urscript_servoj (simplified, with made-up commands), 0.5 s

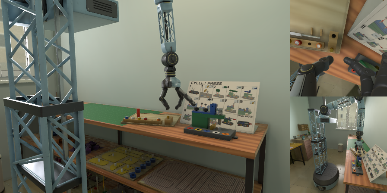R joints 3 69 -4 107 30 3 26, 620 -80 123, 3 -5 -100, 50 -87 5, 30, tips 0 -28 176, 30 125 157, 0 26 178, -30 124 157. Torso joints 893. Base. Camera -396 -732 332, 76 64 -12, 65 -76 -1
servoj([0.0537, 1.1963, -0.0748, 1.8750, 0.5212, 0.0477, 0.4509])
rq_move(204)
set_thumb([0.000, -0.028, 0.176])
set_index([0.030, 0.125, 0.157])
set_middle([0.000, 0.026, 0.178])
set_ring([-0.030, 0.124, 0.157])
set_torso([0.893])
set_base([0.000, 0.000, 0.0000])

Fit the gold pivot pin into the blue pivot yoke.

servoj([0.0099, 1.2449, -0.0678, 1.8484, 0.6062, 0.0312, 0.5415])
rq_move(203)
set_ring([-0.030, 0.125, 0.157])
set_base([0.000, 0.000, 0.0002])
